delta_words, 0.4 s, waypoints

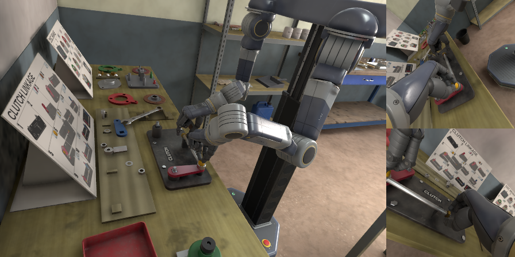R 36 481 755, -31 94 -12, -89 -33 -32, 14, tips 15 26 124, 15 67 125, 7 43 74, -10 40 66, -21 39 59. L 102 457 587, -1 100 2, 35 2 -94, 0, tips 15 -41 123, 24 -55 126, 6 -53 122, -10 -41 60, -22 -41 54. Base. Camera 527, 8 51 85, 99 -15 0

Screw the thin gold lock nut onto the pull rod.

R down 2 tipnear 4 tipleft 11 close 1t500500500i500500500m500500499r500500500l500500500 L down 8 tipaway 0 open 1t502497500i499504499m500497503r500500500l500500500 B500500500
